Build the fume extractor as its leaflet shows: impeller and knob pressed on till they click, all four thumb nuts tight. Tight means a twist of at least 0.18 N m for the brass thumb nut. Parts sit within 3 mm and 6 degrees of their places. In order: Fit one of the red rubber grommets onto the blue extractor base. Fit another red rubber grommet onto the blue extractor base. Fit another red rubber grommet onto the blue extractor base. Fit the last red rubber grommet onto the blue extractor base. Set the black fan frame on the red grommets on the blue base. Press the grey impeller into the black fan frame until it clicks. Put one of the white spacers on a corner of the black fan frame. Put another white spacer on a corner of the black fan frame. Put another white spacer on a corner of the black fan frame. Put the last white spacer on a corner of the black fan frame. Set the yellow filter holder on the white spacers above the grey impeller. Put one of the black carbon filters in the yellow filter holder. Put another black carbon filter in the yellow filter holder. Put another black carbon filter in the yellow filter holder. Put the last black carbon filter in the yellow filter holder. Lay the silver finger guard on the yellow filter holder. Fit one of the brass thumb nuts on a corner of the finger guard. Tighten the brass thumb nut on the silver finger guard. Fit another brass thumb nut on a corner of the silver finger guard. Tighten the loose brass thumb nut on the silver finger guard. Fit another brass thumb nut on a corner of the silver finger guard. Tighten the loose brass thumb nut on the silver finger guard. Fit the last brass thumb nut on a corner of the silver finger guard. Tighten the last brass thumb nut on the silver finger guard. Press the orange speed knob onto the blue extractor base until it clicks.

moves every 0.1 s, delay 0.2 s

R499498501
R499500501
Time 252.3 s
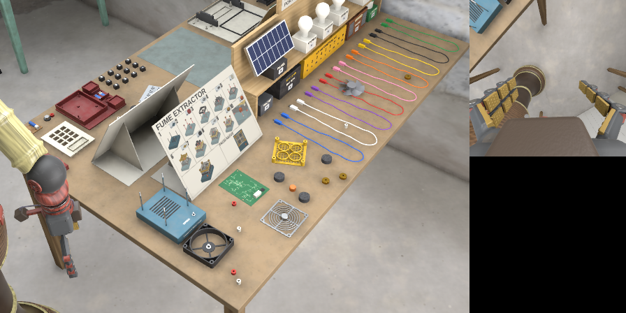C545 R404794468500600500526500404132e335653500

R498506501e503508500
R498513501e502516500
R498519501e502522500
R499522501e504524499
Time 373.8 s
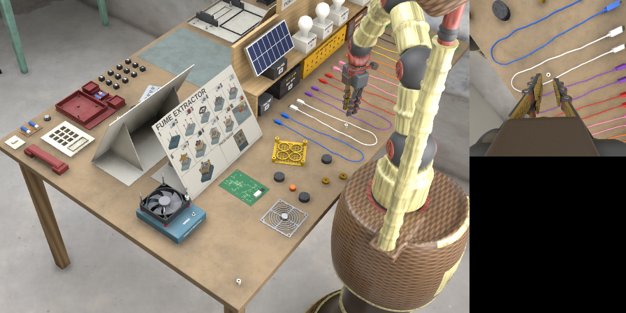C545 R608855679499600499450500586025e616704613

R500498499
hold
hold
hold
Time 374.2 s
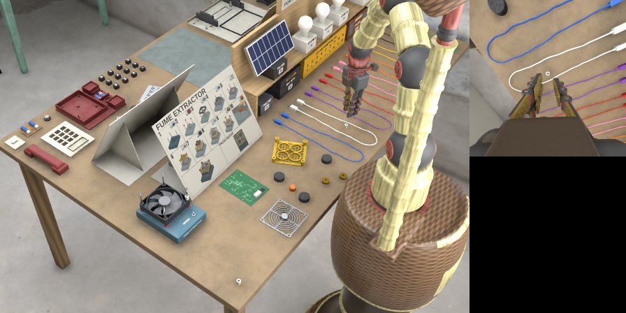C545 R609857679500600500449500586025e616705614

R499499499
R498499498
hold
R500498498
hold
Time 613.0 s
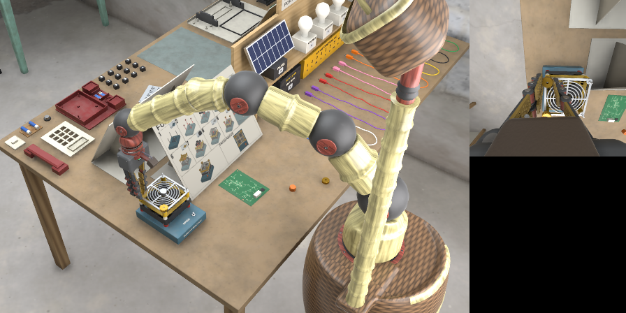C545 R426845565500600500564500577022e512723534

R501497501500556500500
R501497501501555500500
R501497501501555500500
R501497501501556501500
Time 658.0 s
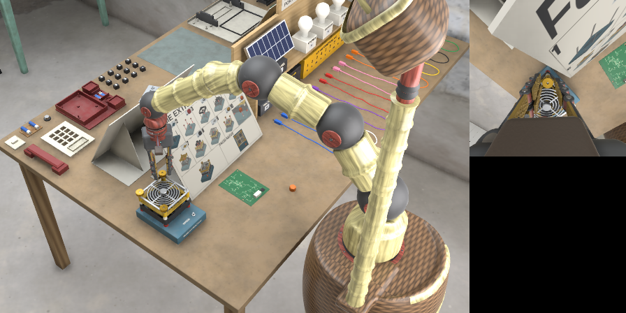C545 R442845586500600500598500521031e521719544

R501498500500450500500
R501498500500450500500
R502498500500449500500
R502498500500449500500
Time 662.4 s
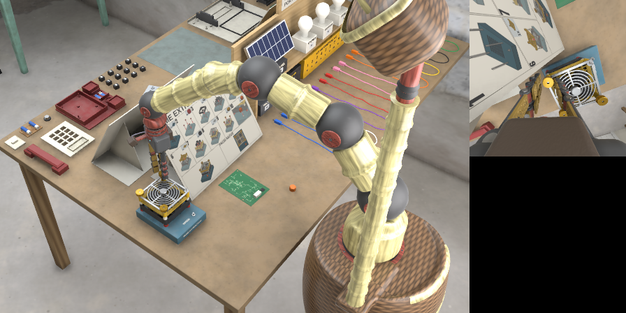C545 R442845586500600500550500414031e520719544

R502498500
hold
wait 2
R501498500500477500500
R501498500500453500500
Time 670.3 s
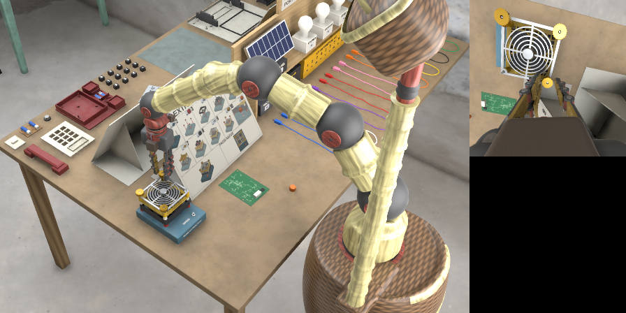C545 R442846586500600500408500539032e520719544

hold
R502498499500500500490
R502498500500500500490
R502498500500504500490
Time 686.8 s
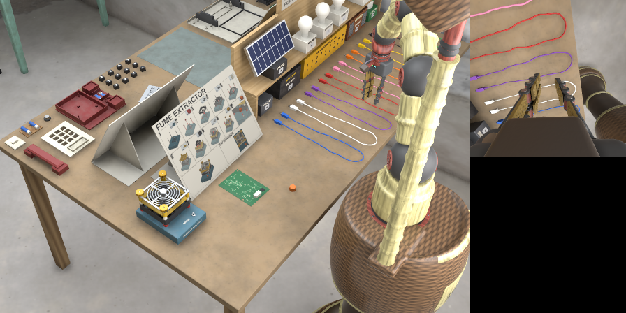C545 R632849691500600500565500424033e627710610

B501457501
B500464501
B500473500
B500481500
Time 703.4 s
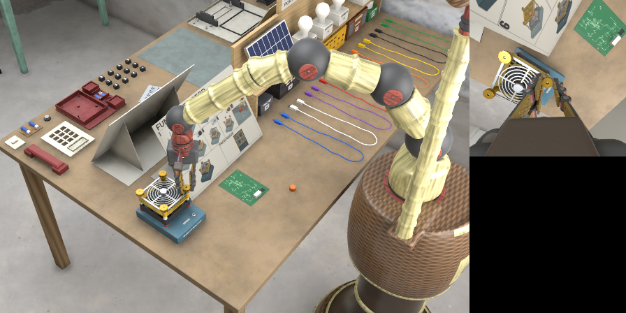C545 R463845569500600500599500485022e552718562

R501499500500554501500
R501499500500554501500
R501499500500550501500
R501499500500531500500
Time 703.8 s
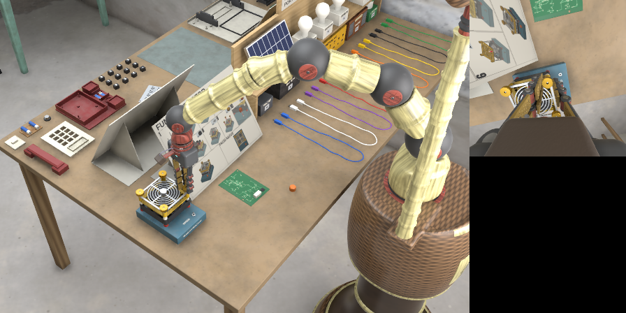C545 R463845569500600500565500424022e552718562

R501499500501511500500
hold
hold
R501499500500499500510
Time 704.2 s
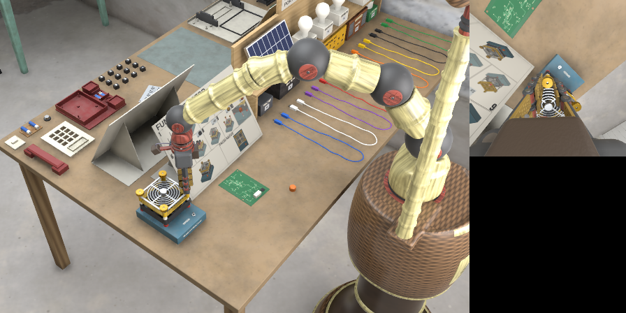C545 R463845569500600500513500401022e552718562

hold
hold
hold
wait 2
R502497501500496501500
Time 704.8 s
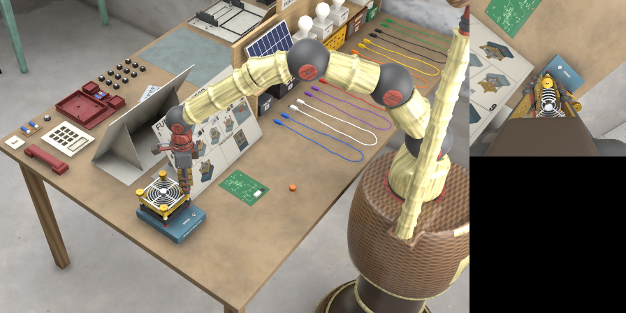C545 R463846569500600500513500401024e551719562

R502497501500477501500
R502498500500456500500
R502498500500446500500
R501498500500445500500
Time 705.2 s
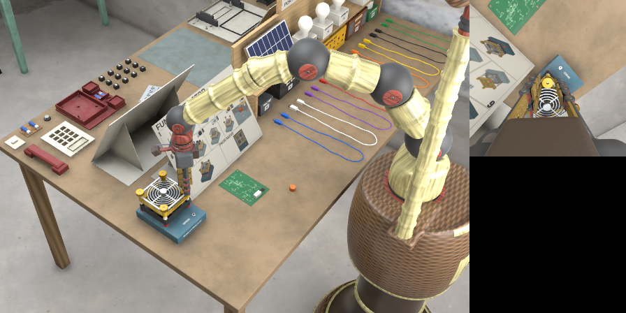C545 R463846569500600500527500404032e552718562

R502498500500445500500
R502498500500444500500
R502498500500444500500
R502498500500445500500
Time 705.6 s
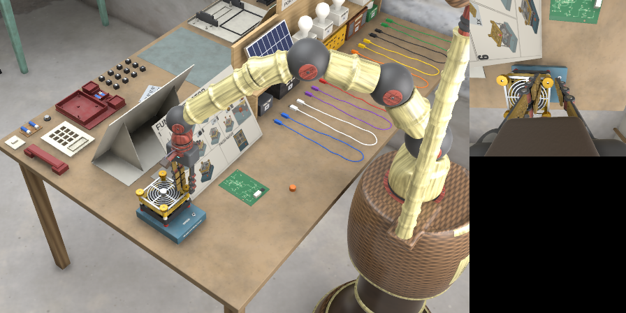C545 R463846569500600500589500454032e552718562

R502498500500445500500
R501498500500444500500
R501498501500444500500
R502498501500445500500
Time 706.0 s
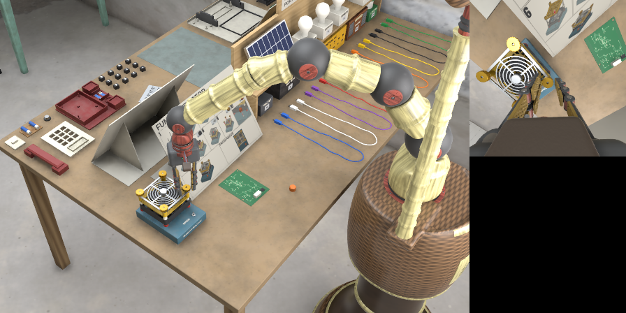C545 R463846569500600500597500525032e552718562

R502498500500445500500
R502497500500444500500
R501498500500444500500
R501498500500444500500
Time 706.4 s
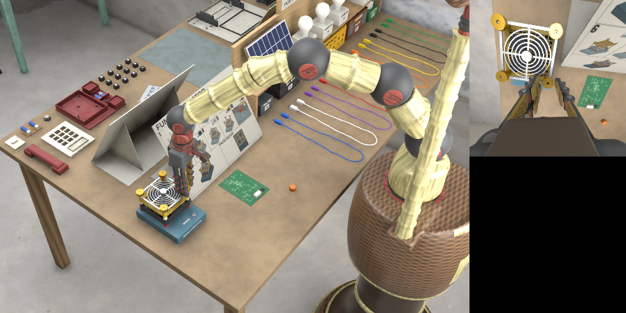C545 R463846569500600500536500593032e552718562

R502498500500445500500
R501497500500445500500
R501498500500444500500
R502498500500444500500
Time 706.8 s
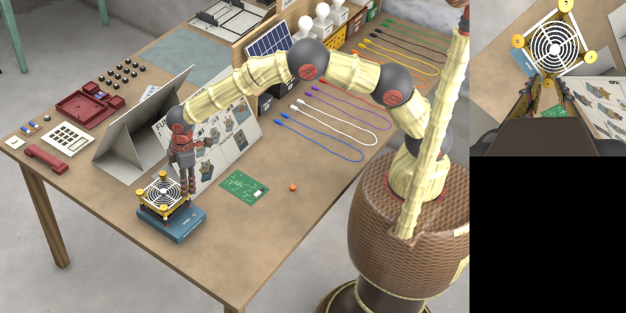C545 R463846569500600500455500589032e552718562

R502498500500445501500
R501498500500445501500
R502498500500444500500
R502498500500444500500
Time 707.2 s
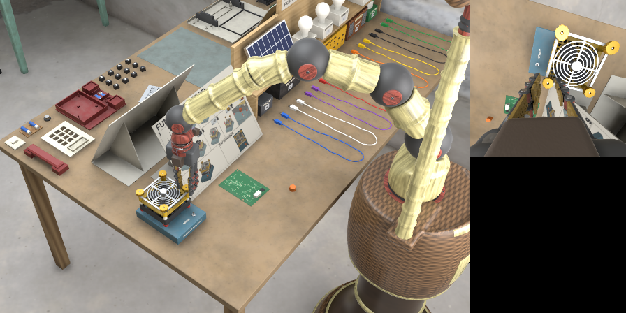C545 R463846569501600500407501536032e552718562

R501498500500445500500
R501498500500445500487
R502498500500444500500
R502497500500448500500
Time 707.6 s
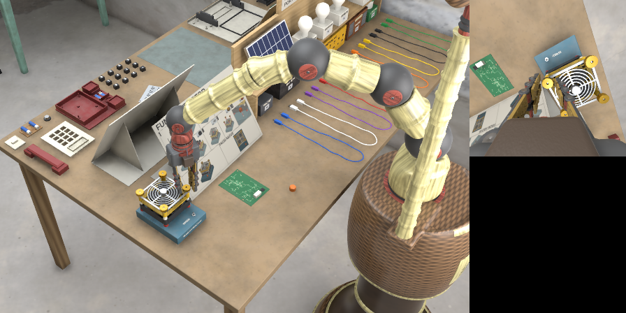C545 R463846569500600500416500446032e552718562

R502497500500468501500
R501498500500489501500
R502498500500498500500
R501498500500500500490
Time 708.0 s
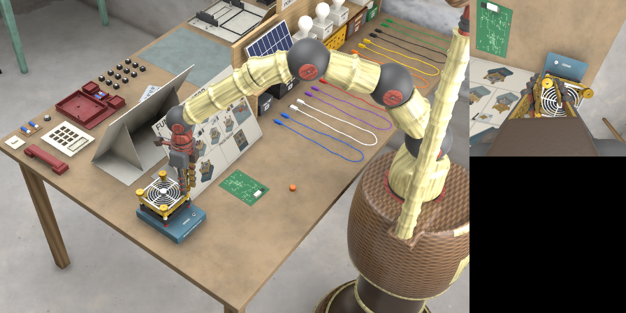C545 R463845569500600500470500405024e552718562

R501498500500500500490
R501498500500500500490
hold
R502498500500504500500
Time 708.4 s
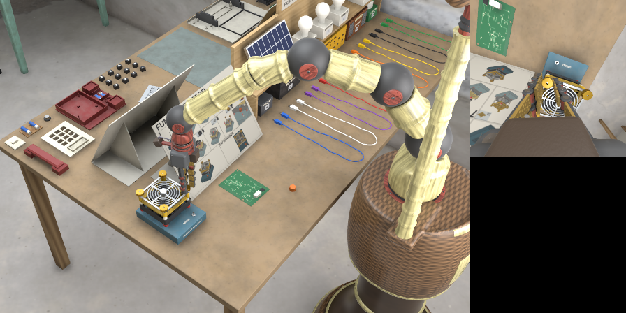C545 R463845569500600500472500404023e552718562

R502498500500524500500
R502498500500545500500
R502498500500554500500
R502498500500555501500
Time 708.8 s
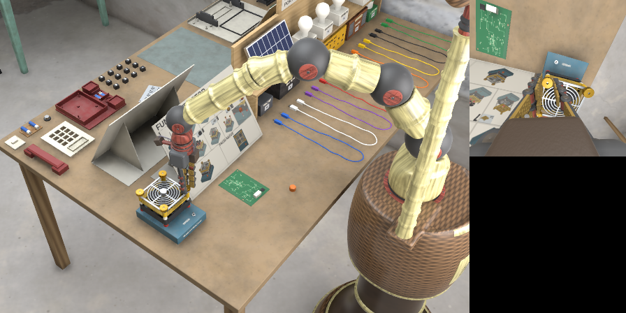C545 R463845569500600500458500409022e552718562

R502498500500555501500
R502498500500556500500
R502498500499556500500
R502498500500555500500
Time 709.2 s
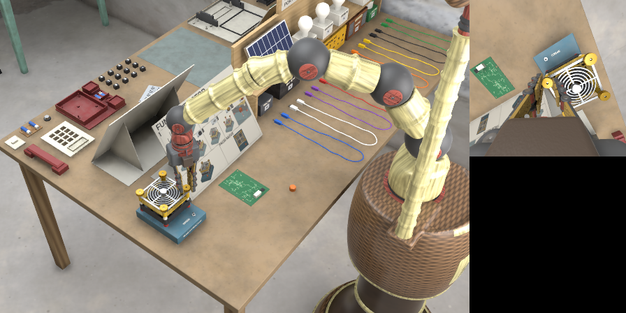C545 R463845569500600501405500469022e552718562

R502498500500555500500
R502498499500556500500
R502498499500556501500
R502498499500556501500
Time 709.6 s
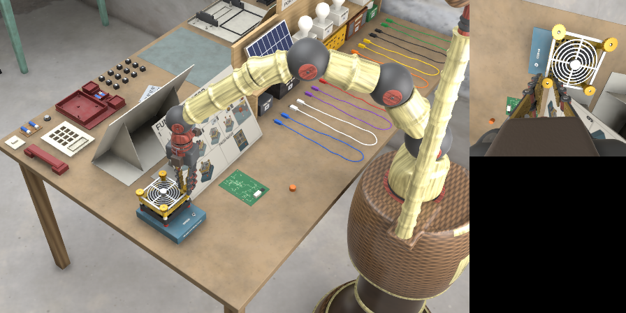C545 R463845569500600500413500550022e552718562

R502498499500556500500
R502498499500556500500
R502498499500555500500
R502498499500555501500
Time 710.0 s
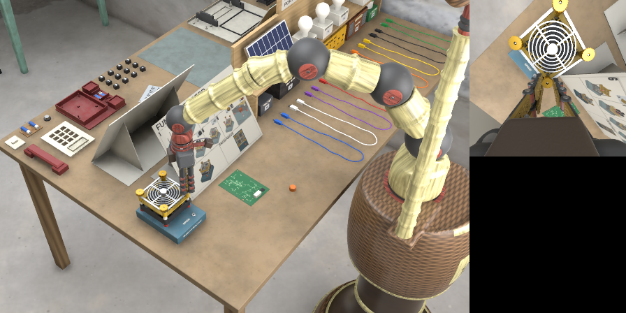C545 R463845570500600500479500598022e552718562

R502498499500556501500
R502498499500556500500
R501498499499556500500
R501498499499556500500
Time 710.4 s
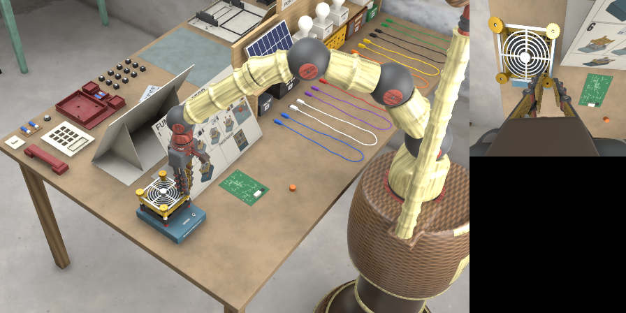C545 R463845570500600501559500581022e552718562

R501498499500555501500
R501498499500555501500
R501498499500556501500
R501498499500556501500
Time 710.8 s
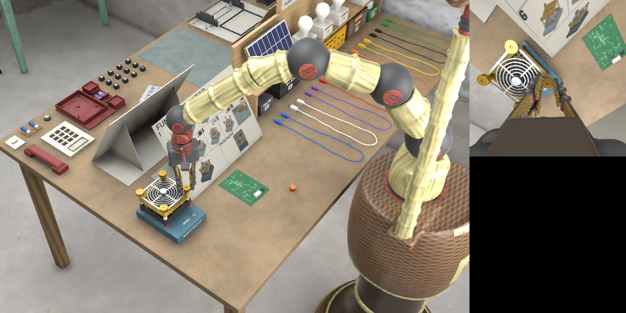C545 R463845569500600500599500511022e552718562

R501498499500556501500
R501498499500555501510
R501498500500555501506
R501498500500552501510
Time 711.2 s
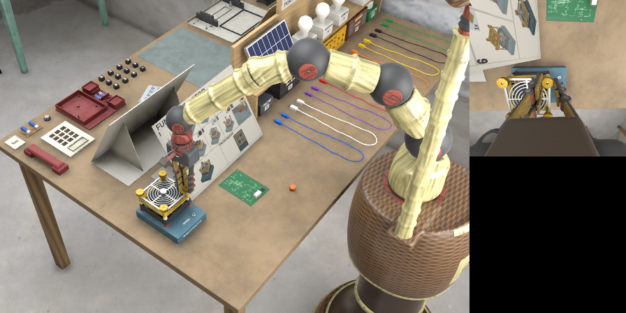C545 R463846569501600500574500433022e552718562

R501498500500533501500
hold
hold
R502498500500500500500
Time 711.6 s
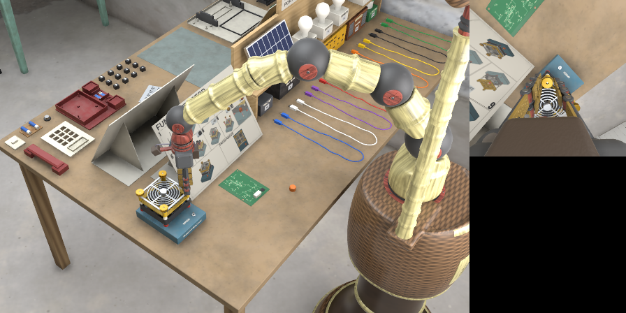C545 R463846569500600500514500401029e552718562

hold
hold
R501498500500476500500
R501498500500453500500
R501498500500445500500
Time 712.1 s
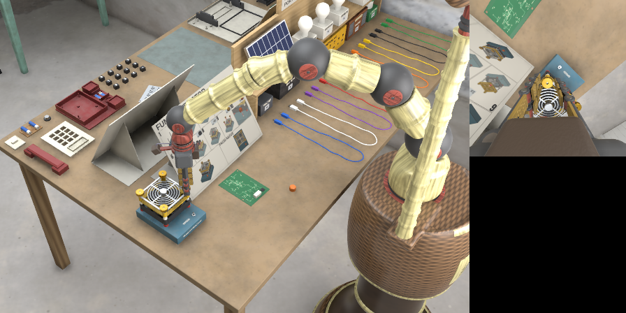C545 R463846569500600500513500401032e552718562

R502498501500445500500
R502498501500445500500
R502498500500444500500
R501498500500444500500
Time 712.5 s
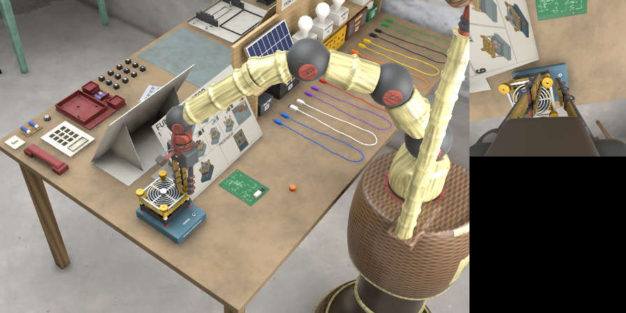C545 R463846569500600500577500437032e552718562

R501498500500445500500
R502498500500445500500
R502498500500444500500
R502498500500444500500
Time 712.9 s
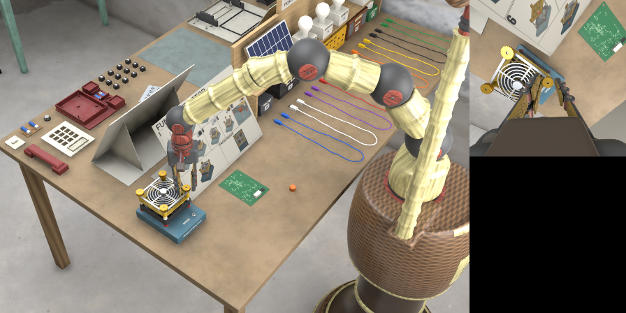C545 R463846569500600500599500515032e552718562

R502498501500445500500
R502498501500445500500
R501498500500444500500
R501498500500444500500
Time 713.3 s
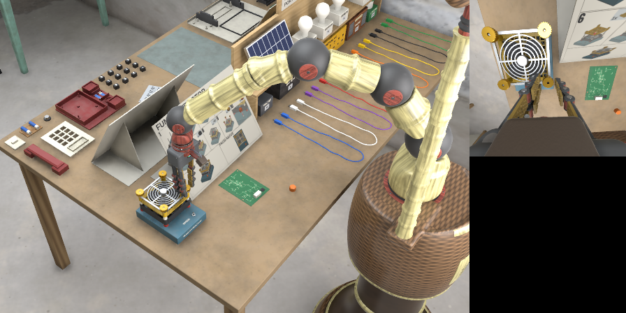C545 R463846569500600500555500584032e552718562

R502498500500445500500
R502498500500445500500
R502498500500444500500
R501498500500444500500
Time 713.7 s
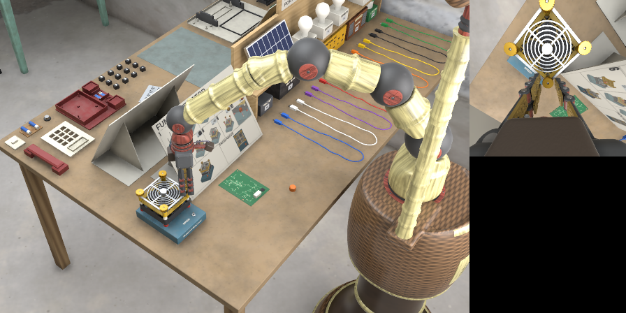C545 R463846569500600500475500597032e552718562

R501498500500445500500
R501498500500445500500
R502498500500444500500
R502498500500444500500
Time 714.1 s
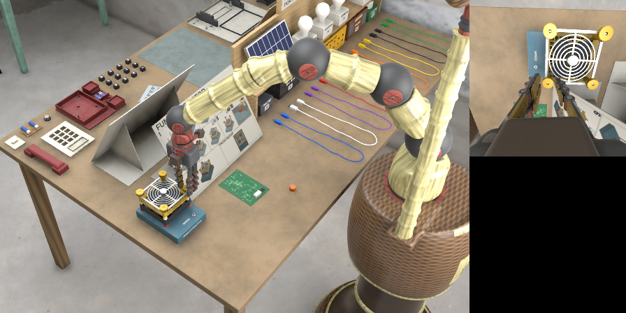C545 R463846569500600500411500546032e552718562

R501498500500445500500
R501498500500445501500
R501498500500444501487
R502498500500444500500
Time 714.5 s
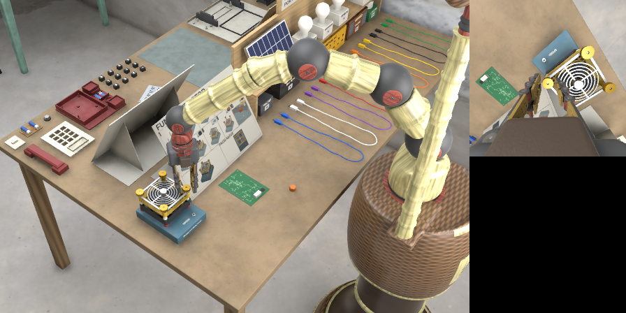C545 R463846569501600500406501465032e551718562

R502498500500448500500
R502499500500468500500
R502498501500489500500
hold
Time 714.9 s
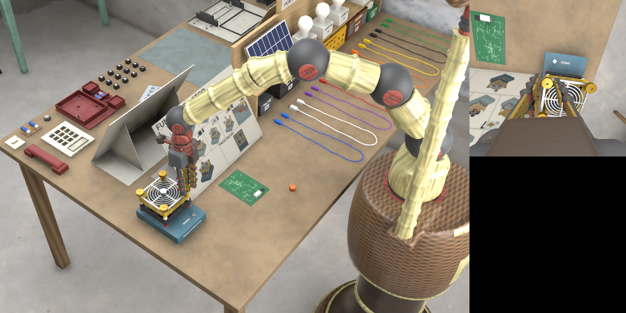C545 R463846569500600500462500408026e552718562

R502498500500500500490
R502498500500500500490
R502498500500500500490
hold
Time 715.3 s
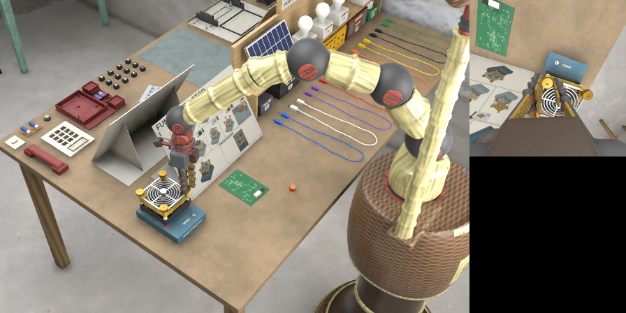C545 R463846569500600500471500404023e552718562

R502498500500504500500
R502498500500524500500
R502498500500544500500
R502498500500554500500
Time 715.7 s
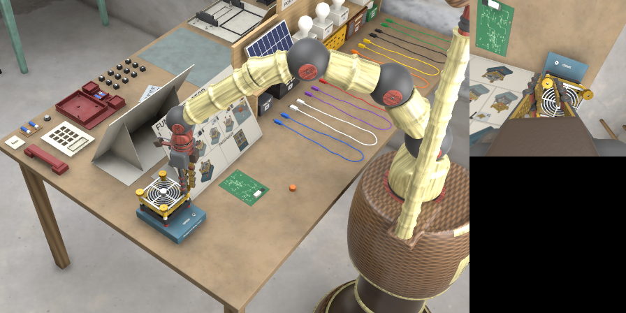C545 R463846569500600500471500404022e552718562

R502498500500555500500
R502498500500555500500
R502498500500556500500
R502498500500556500500
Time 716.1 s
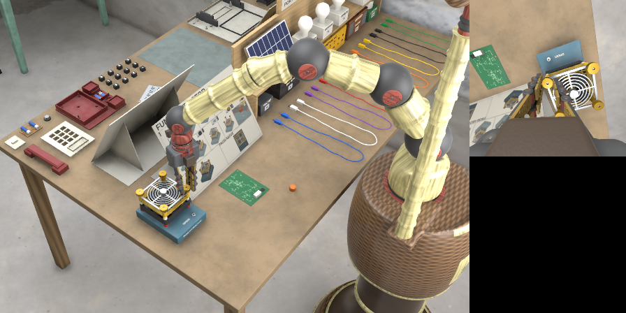C545 R463846569500600500413500450022e552718562

R502498500500556500500
R502498500500556500500
R502498499500556500500
R502498499500555500500
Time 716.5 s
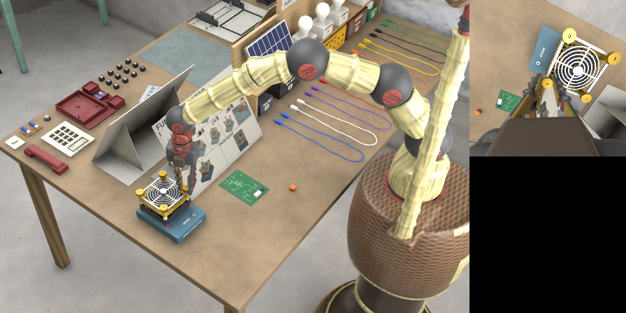C545 R463846569500600500405500531022e552718562

R502498499500555500500
R502498499500556500500
R502498499500556500500
R502498499500555500500
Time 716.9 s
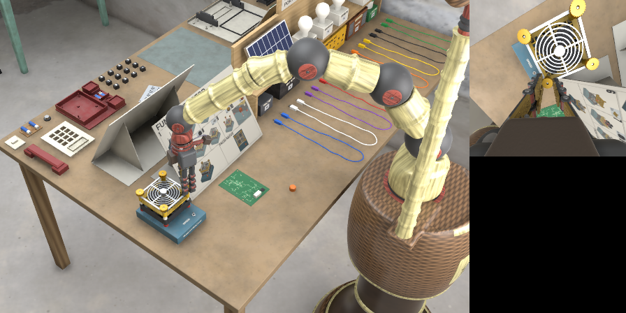C545 R463846570500600500460500591022e552718563

R502498499500555500500
R502498499500556500500
R502498499500556500500
R501498499500556500500
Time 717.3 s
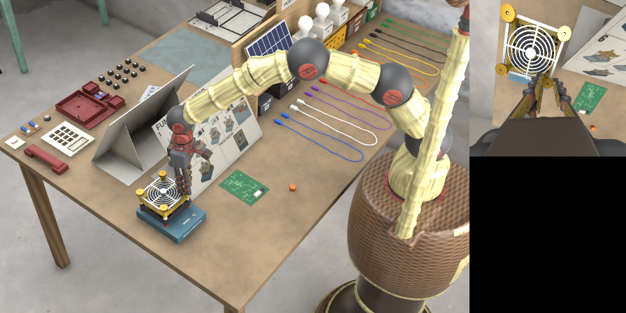C545 R463846570500600500541500591022e552718563

R501498499500556500500
R501498499500555500500
R501498499500555500500
R501498499500556500500
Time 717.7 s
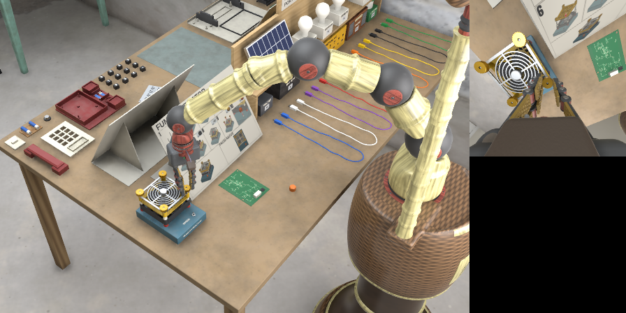C545 R463846570500600500592500540022e552718563

R501497499500556500500
R501497499500556500500
R501497499500555500510
R501497500500555500506
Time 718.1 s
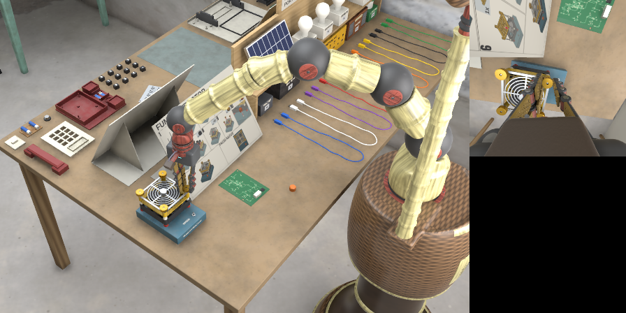C545 R463846569500600500586500450022e552718562

R501497500500552500510
R501498500500533500500
hold
hold
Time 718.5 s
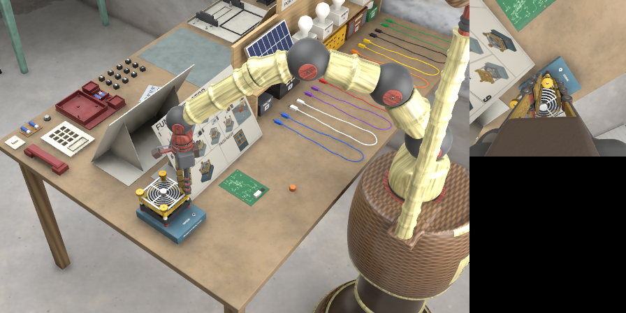C545 R463846569500600500523500403028e552718562

R501497500500500501500
hold
R502498500500500500500
hold
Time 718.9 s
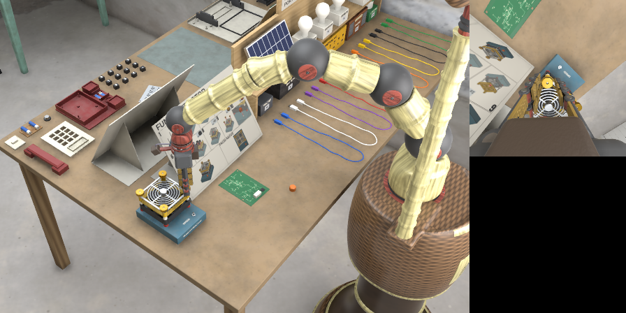C545 R463846569500600500512500401033e552718562

hold
R501498500500478500500
R502498500500456500500
R502497500500449500500
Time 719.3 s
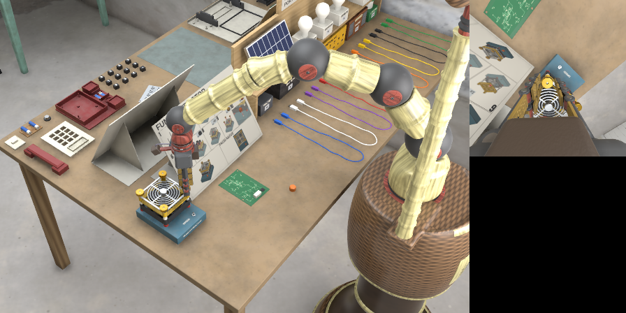C545 R463846569500600500512500401033e551718562

R502497501500448500500
R502498501500448500500
R502499500500448500500
R501498500500448500500
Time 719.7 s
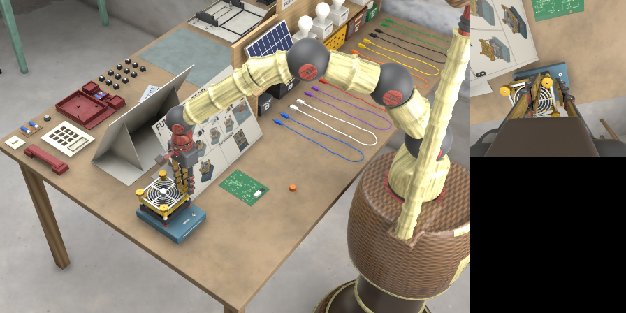C545 R463846569500600500574500433032e552718562

R501498500500448500500
R502498500499448500500
R502498500500448500500
R502498501500449500500
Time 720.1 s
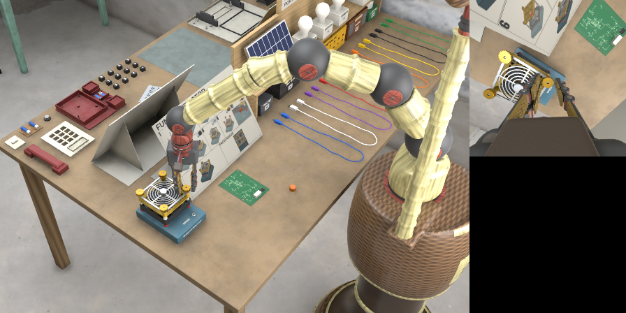C545 R463846569500600500600500505033e552718562

R502498500500449500500
R501498500500448500500
R501498500500448500500
R502498500500448500500
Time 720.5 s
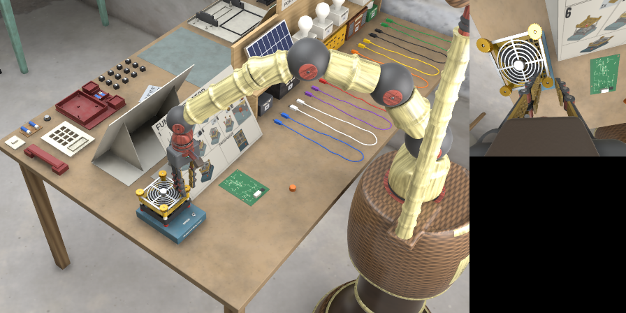C545 R463846569500600500568500573033e552718562

R502498500500448500500
R502498500500448500500
R501498500500448500500
R501498500500448500500
